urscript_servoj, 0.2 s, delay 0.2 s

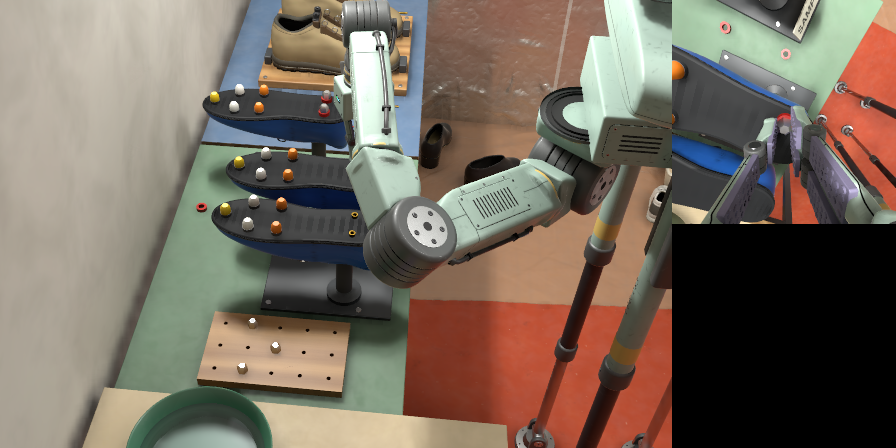R joints -53 99 62 127 -115 -106 165, 555 -70 959, 0 0 -100, -90 -43 0, 13. Torso joints 600. Base. Camera 467 1027 1869, 9 -71 -70, -99 -12 0
servoj([-0.9210, 1.7327, 1.0863, 2.2177, -2.0039, -1.8446, 2.8756])
rq_move(227)
set_torso([0.600])
set_base([0.000, 0.000, 0.0000])

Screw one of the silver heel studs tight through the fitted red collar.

servoj([-0.9175, 1.7335, 1.0872, 2.2166, -2.0036, -1.8442, 2.8737])
rq_move(195)
